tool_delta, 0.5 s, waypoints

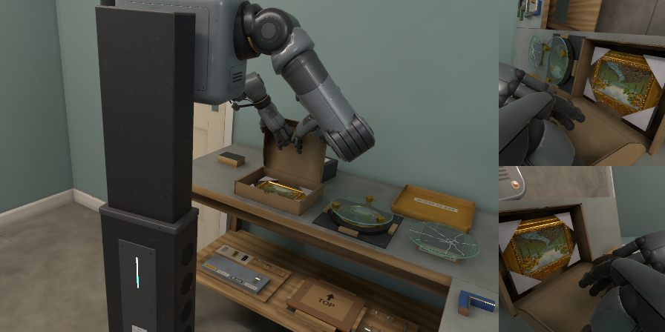R 258 424 1317, 47 78 41, -87 36 33, 93, tips 16 -11 122, 28 99 124, 6 99 124, -17 99 121. L 120 429 1404, 17 79 59, -68 -34 65, 86, tips 18 4 124, 28 -99 125, 6 -99 124, -17 -100 121. Base. Camera 622, 3 36 93, 100 -7 0

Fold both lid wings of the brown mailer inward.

R502504506498501501470t504520504i500500500m500500500r500500499 L499498502500500500494t499495501i500500500m500500500r500500500 B500500500
